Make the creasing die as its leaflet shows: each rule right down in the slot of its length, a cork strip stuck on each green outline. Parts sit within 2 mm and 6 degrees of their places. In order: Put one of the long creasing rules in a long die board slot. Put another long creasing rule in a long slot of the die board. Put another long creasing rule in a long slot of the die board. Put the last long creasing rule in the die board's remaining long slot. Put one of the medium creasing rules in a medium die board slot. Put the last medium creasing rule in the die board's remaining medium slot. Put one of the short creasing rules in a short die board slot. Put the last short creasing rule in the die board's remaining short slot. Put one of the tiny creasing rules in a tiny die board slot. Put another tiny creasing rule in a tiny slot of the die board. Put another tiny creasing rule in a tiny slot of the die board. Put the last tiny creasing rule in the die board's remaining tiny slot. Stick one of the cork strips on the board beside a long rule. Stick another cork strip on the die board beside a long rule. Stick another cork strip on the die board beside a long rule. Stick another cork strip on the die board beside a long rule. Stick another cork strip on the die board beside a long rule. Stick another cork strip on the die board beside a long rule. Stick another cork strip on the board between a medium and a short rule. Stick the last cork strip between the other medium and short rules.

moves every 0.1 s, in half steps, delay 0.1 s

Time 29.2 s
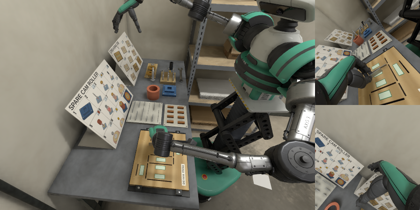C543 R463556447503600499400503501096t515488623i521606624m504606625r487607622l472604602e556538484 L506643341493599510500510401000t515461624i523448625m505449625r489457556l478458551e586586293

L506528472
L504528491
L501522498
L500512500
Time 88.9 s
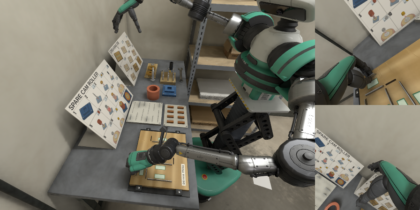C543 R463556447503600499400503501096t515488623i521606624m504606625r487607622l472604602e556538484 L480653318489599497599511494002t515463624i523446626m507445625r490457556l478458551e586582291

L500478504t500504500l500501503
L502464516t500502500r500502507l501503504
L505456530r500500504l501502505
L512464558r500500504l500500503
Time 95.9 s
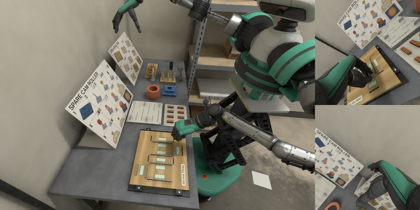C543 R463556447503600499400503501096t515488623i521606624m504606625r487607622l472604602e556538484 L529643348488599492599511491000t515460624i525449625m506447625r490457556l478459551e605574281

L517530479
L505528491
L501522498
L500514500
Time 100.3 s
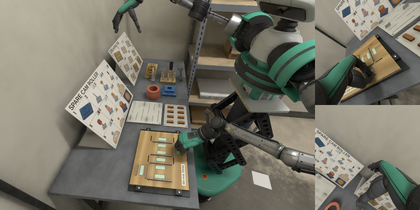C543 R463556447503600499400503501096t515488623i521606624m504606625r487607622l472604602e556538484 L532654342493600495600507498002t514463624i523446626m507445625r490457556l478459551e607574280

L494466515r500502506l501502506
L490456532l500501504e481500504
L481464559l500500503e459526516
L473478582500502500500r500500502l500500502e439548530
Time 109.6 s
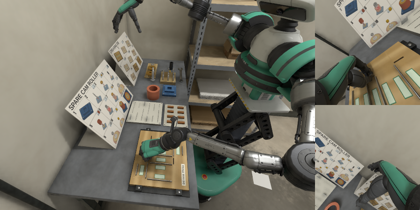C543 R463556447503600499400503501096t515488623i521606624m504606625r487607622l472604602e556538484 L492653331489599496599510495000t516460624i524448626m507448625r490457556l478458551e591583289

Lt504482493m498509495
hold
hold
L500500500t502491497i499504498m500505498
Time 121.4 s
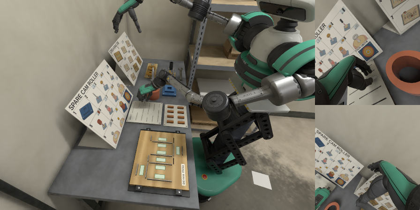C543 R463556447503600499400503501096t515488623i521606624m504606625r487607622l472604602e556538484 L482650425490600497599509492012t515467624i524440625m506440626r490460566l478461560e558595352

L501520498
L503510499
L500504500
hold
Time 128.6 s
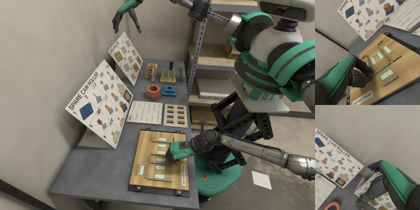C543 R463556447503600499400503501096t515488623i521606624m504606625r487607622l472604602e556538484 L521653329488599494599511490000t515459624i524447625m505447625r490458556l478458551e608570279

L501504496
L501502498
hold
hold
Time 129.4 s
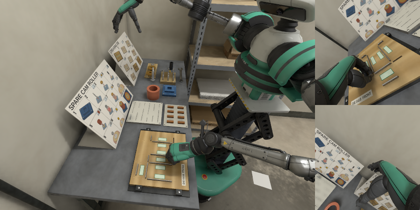C543 R463556447503600499400503501096t515488623i521606624m504606625r487607622l472604602e556538484 L521654329489599498599511491000t515460624i524447625m505447625r490458556l478458551e609569279

Lt500502500i501498500m500498500
L500496500t500502500i500497500m500498500
L499488502t500503500i500496500m500496500
L499478504t500503500m500496500r500502502l500501501
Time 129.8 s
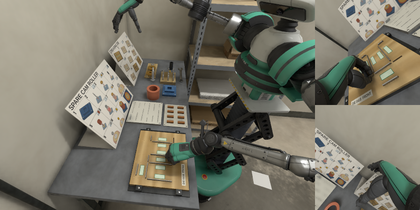C543 R463556447503600499400503501096t515488623i521606624m504606625r487607622l472604602e556538484 L521654329489599498599511491002t514462624i524445625m505445625r490458556l478458551e609569279

L492464516t501503500i500497500r500502506l501502505
L481456531m501498500l500501504
L466464555l501502504
L452480578r500500502l501502503
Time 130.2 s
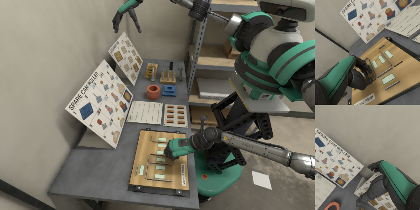C543 R463556447503600499400503501096t515488623i521606624m504606625r487607622l472604602e556538484 L519647332488599498599511491010t515466624i524440625m506441625r490460561l478460555e609568279

L444492594r500500502l501501503e419556537
L441496597r500500502
L440498599500498500500r500500502
L440498599r500500502l500500501
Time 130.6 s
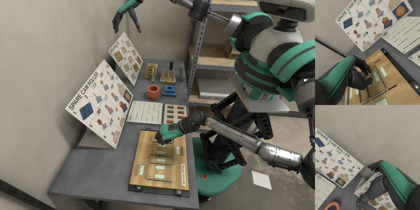C543 R463556447503600500400503501096t515488623i521606624m504606625r487607622l472604602e556539484 L510645346489599498599511491011t515466624i524440625m506440625r490460563l479461558e594578285

L438498598l500500501
L435498595
L428500590e424524584
L420498585
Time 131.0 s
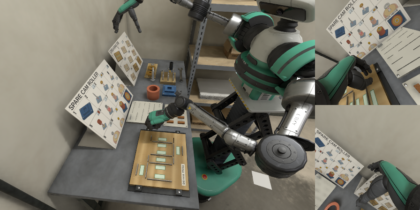C543 R463556447503600500400503501096t515488623i521606624m504606625r487607622l472604602e556539484 L496645368490599498599510492011t515466624i524440625m506440625r490460566l479461559e578588300

L414498578
L410498570500498500500
L410500561
L413502554
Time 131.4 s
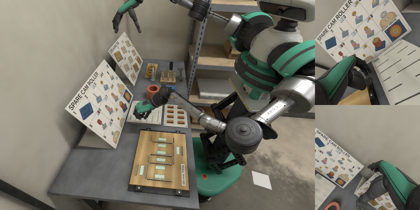C543 R463556447503600500400503501096t515488623i521606624m504606625r487607622l472604602e556538484 L480645384491600498599509492011t515466624i524440625m506440625r490460566l479461559e565591318

L428516541
L446528528
L469534514
L486532503
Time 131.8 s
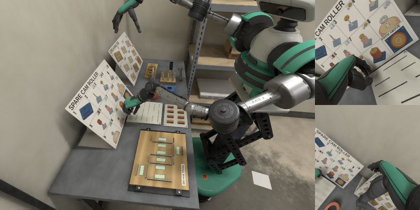C543 R463556447503600499400503501096t515488623i521606624m504606625r487607622l472604602e556538484 L466647393492600498599508492011t515466624i524440625m506440625r490460566l479461559e558590336

L497528497
L499520497
L500512500499500502500
hold
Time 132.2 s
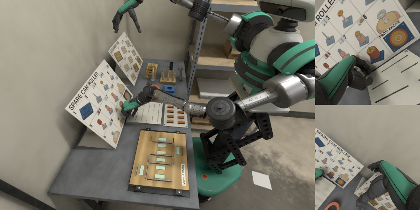C543 R463556447503600499400503501096t515488623i521606624m504606625r487607622l472604602e556538484 L463653394491600499599509492011t515466624i524440625m506440625r490460566l479461559e558592340

hold
hold
hold
hold
L501504498t500498500i500501500m500502500
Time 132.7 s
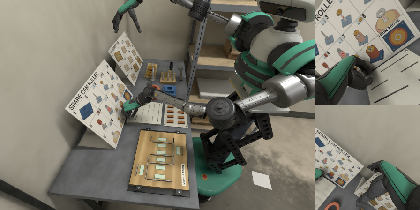C543 R463556447503600499400503501096t515488623i521606624m504606625r487607622l472604602e556538484 L463654395490599498599510492011t515466624i524440625m506440625r490460566l479461559e558592340

L501506498t500496500i500503500m500505500
L500506500t500496500
Lt500496500i499504500m500505500
L500500500t500496500m500505500
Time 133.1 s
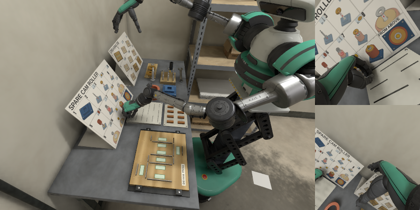C543 R463556447503600499400503501096t515488623i521606624m504606625r487607622l472604602e556538484 L463655394490600498599510492004t515462624i524443625m506445625r490460566l479461559e558592341

Lt500496500i500504500
Lt500501500i500504501m500500499
Li500504500m500500499
Lt500495498i499501499m500503499
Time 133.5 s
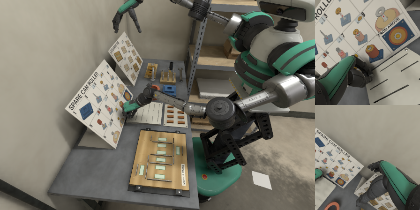C543 R463556447503600499400503501096t515488623i521606624m504606625r487607622l472604602e556538484 L463655394490599498599510492001t515462625i524446626m507446625r490460566l479461559e558592341

Lt501486496i499502498m499506498r500500498l500499499
Lt502481493i499504497m499508496r500500497l501500497
Lt502482494i498507497m499509496r500500497l501499497
L500496500m499510495r500500497
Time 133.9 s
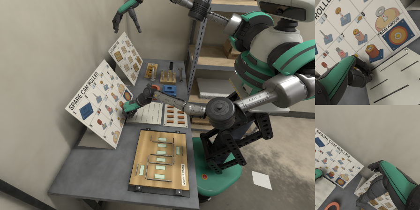C543 R463556447503600499400503501096t515488623i521606624m504606625r487607622l472604602e556538484 L463655394490600498599510492000t515459624i524447625m506447625r490460563l479461557e558592341

L500492500r500500497l501499498
L500488500l500500498e496490494
L500484500r500500497l500500498
L500480500
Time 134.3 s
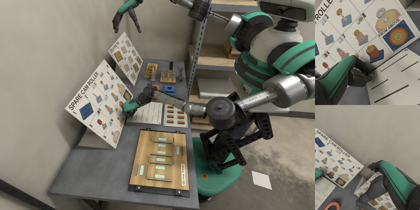C543 R463556447503600499400503501096t515488623i521606624m504606625r487607622l472604602e556538484 L463653394490599498599510493000t515459624i523446625m506447625r490460560l479460554e558592340

L508470497i499508497r500499497l500499498
L517456489
L534452479
L556462466498500499500t501484494r500499499l500499499
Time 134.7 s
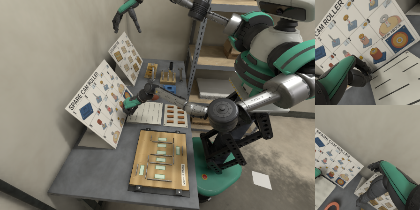C543 R463556447503600499400503501096t515488623i521606624m504606625r487607622l472604602e556538484 L465646393490599498599510492000t515459624i523446625m506448625r490459557l478459552e558590336

L576478452
L588492444496500499500e543500405
L594500440496500499500r499499499e548496409
L596502441496500499500e552494415
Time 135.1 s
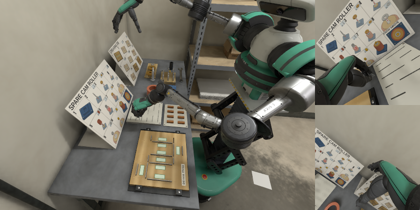C543 R463556447503600499400503501096t515488623i521606624m504606625r487607622l472604602e556538484 L480642383489599496599511492000t515459624i523446625m506448625r490458556l478458551e564590320

L596502441496500499500e556492421
L595502443494500498500
L596502441494500498500
L596502441494500498500
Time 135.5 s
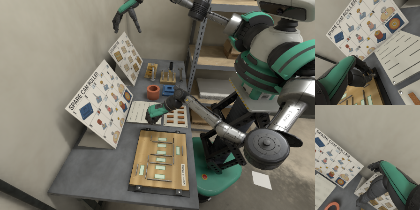C543 R463556447503600499400503501096t515488623i521606624m504606625r487607622l472604602e556538484 L499642372489599493599511492000t515459624i523446625m506448625r490457556l478458551e575588303

L593502442496500499500
L587502448496500499500
L575508456
L559520465
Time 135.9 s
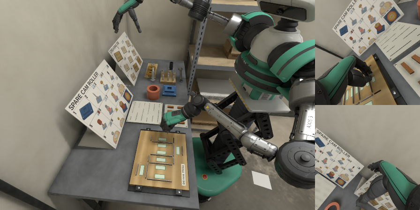C543 R463556447503600499400503501096t515488623i521606624m504606625r487607622l472604602e556538484 L515643362488599491599511492000t515459624i523446625m506448625r490457556l478458551e588584291

L539528477
L520530488498500499500
L506526496
L503522499
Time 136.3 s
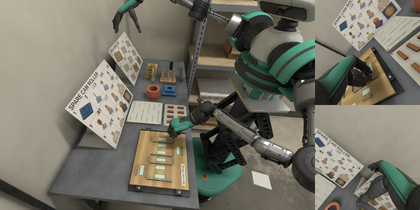C543 R463556447503600499400503501096t515488623i521606624m504606625r487607622l472604602e556538484 L523648356489599490599511492000t515459624i523446625m506448625r490457556l478458551e595582287

L500512500
L500504500
hold
hold
L500500500
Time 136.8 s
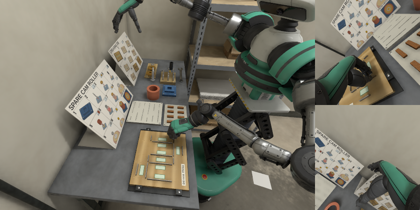C543 R463556447503600499400503501096t515488623i521606624m504606625r487607622l472604602e556538484 L523650356489599489599510492000t515459624i523446625m506448625r490457556l478458551e595583287

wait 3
L500500500499504497500e494492500
L500502500497506497500t500485494m500511494
L498502499495508496500
L499502502
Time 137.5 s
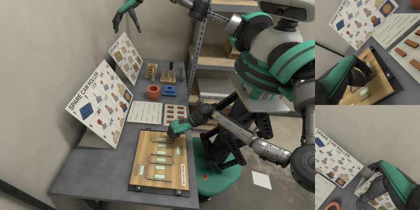C543 R463556447503600499400503501096t515488623i521606624m504606625r487607622l472604602e556538484 L523651356490599488599509489000t515459624i523446625m508448625r490457556l478458551e594582287

L499502502498504499500
L500504500
L500504500
L497504501
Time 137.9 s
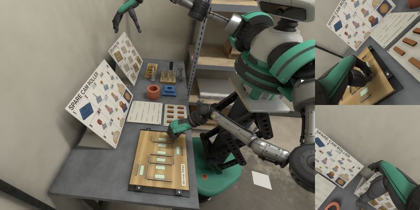C543 R463556447503600499400503501096t515488623i521606624m504606625r487607622l472604602e556538484 L523651356490599487599508486000t515460624i523447625m509448625r490457556l478458551e594583287

L499504502
L500504500503500499500
L500504500505500498500
L501504498507500498500
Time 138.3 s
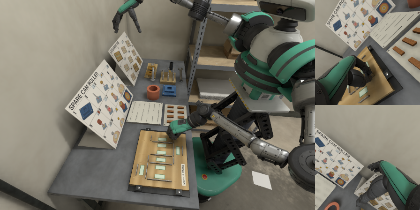C543 R463556447503600499400503501096t515488623i521606624m504606625r487607622l472604602e556538484 L523652356491599488599507486000t515460624i523447625m509448625r490457556l478458551e594583287

L501502498506500500500t500484494i499506498
hold
hold
L501502498504500500500
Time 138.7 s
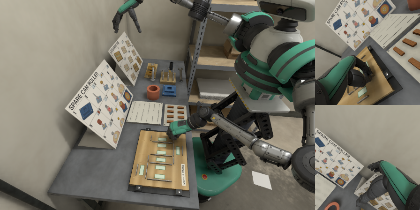C543 R463556447503600499400503501096t515488623i521606624m504606625r487607622l472604602e556538484 L523653356491599492599508487000t515460625i524447625m509448625r490457556l478458551e595582287

L501504496509500499500
L501506496
hold
L500502500
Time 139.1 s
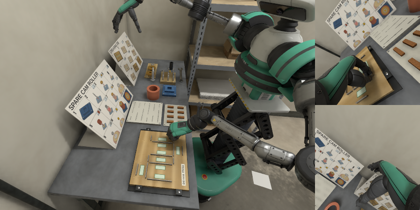C543 R463556447503600499400503501096t515488623i521606624m504606625r487607622l472604602e556538484 L523654356491600496599508487000t515460624i524447625m509448625r490457556l478458551e596582286

Lt501483494m496511494
hold
hold
Lt501492497i499503499m501506497
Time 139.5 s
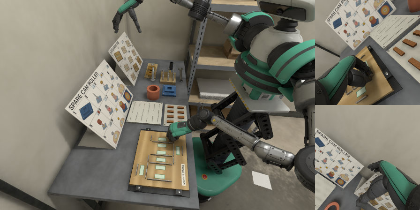C543 R463556447503600499400503501096t515488623i521606624m504606625r487607622l472604602e556538484 L523654356491600496599508487000t515460625i524447625m504448625r490457556l478458551e596582286

Lt501500500i500501500m503500500
Lt500501500i500499500m502499500
Lt500501500i500498500m501498500
L500498500501500498500t500501500i500497500m500498500
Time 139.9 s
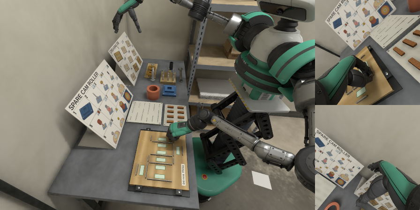C543 R463556447503600499400503501096t515488623i521606624m504606625r487607622l472604602e556538484 L523654356491600496599508487000t516462625i524446626m507447626r490457556l478458551e596582286

Lt500502500i500497500m500497500
L500490500t500505500i500495500m500494500r500500503l501502502
L502482501r500501504l500501503
L500468504r501503504l500502506
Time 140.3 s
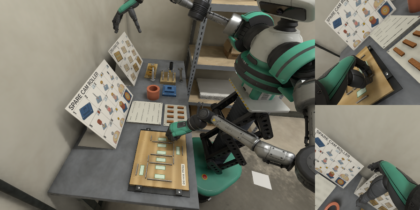C543 R463556447503600499400503501096t515488623i521606624m504606625r487607622l472604602e556538484 L523653356492600496599507487009t516465625i524441625m507442625r490458558l478459553e596581286

L501462509r500501505
L503466520r500501505l500500503
L504480529r500500504l501500502
L504492529
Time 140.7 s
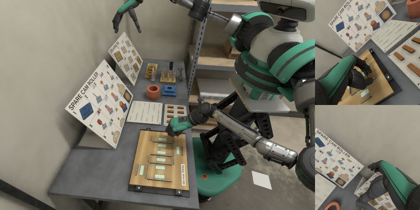C543 R463556447503600499400503501096t515488623i521606624m504606625r487607622l472604602e556538484 L523647358492600496599507487012t516467625i524440625m507440626r490460563l478461558e596580285

L503496520
Lr500500501l500500501
L501500503
hold
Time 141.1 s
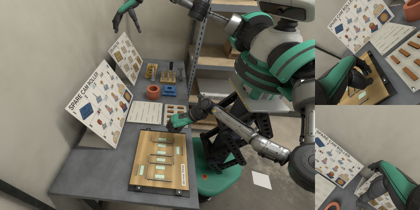C543 R463556447503600499400503501096t515488623i521606624m504606625r487607622l472604602e556538484 L524646362492600496599507487012t516467625i524440625m507440626r490460566l479461559e593582287

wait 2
Lt499501500i500498501m499500499
Lt499510502i499487503m499506494
Lt499526502i498471502m499518476
Lt500537499i496464498m500516460
Lt500534496i493470495m501507461
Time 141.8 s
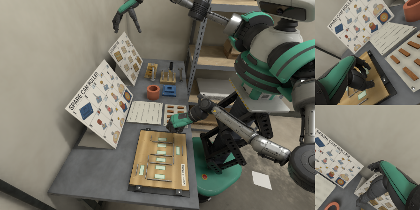C543 R463556447503600499400503501096t515488623i521606624m504606625r487607622l472604602e556538484 L524646362492600496599507487027t515479627i523424629m505450615r490460566l478461560e593582287

Lm501500478
Lt500509498i496494498
Lm500499496
hold
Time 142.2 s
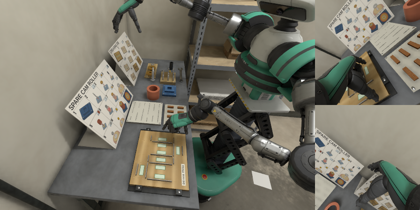C543 R463556447503600499400503501096t515488623i521606624m504606625r487607622l472604602e556538484 L524646362492600496599507487071t515512623i516394624m506457577r490460566l478461560e593582287

Lt500497501i499507502
L503500508t500491502i499513502
L510502519t500487501i500516498
L520506538501498498500t500488500i500511495
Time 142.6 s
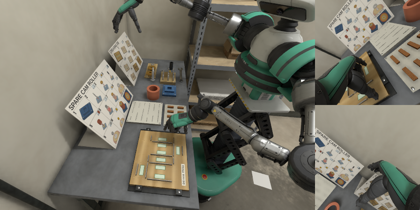C543 R463556447503600499400503501096t515488623i521606624m504606625r487607622l472604602e556538484 L524646363492600496599507487060t515506625i515405626m506456574r490460566l478461560e593582287

L528512556501496496500t500491497i500509488
L537516577502496494500t500491491i501509485e463542539
L543518588505496493500t501488483i500504492e459548551
L541524582505496493500t501492488i500501498e464548553
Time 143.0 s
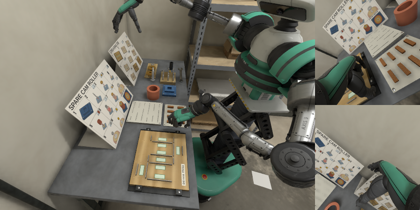C543 R463556447503600500400503501096t515488623i521606624m504606625r487607622l472604602e556538484 L530649375495600497599505489037t515491619i516421611m506456574r490460566l478461560e589588293

L533532569504496495500t500498501i501505497r500500499l501500499
L521536545501496496500t500501500i501502497r499500500l501500500
L513538522t499499499i500501501r500500499
L506532507t500499494i500498499r500500501
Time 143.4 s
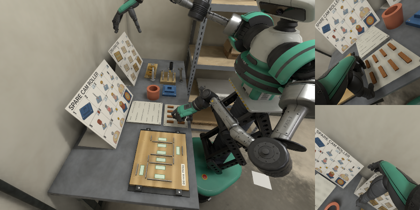C543 R463556447503600499400503501096t515488623i521606624m504606625r487607622l472604602e556538484 L536655387499600499600501492031t516486612i516423608m506456574r490460566l479461559e583597302

L504522501t500499496i500499499
L500510500
hold
hold
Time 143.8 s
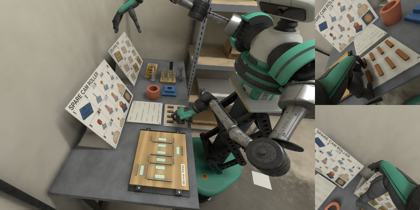C543 R463556447503600499400503501096t515488623i521606624m504606625r487607622l472604602e556539484 L537659388499600499600501492030t516484607i516422608m506456574r490460566l479461560e584600304

L500500500
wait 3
L502504501502500501500
L502510501
L500512500502500501500
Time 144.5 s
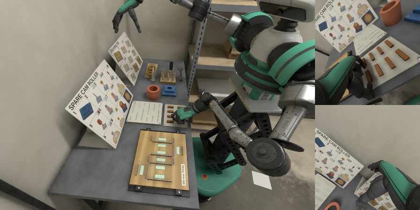C543 R463556447503600499400503501096t515488623i521606624m504606625r487607622l472604602e556539484 L537660388499600500600501492030t516484607i516422608m506456574r490460566l479461560e584600304

L500510500
L500508500
hold
L500502500
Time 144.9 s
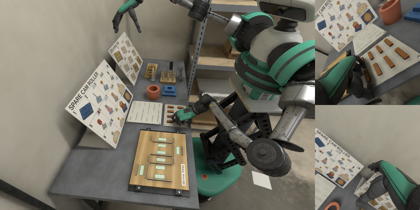C543 R463556447503600499400503501096t515488623i521606624m504606625r487607622l472604602e556539484 L537662388498600500600502492030t516484607i516422608m506456574r490460566l479461560e585600304

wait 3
Lt500496499i500505500
hold
Lt501495499i501505500
Lt501496500i501505500
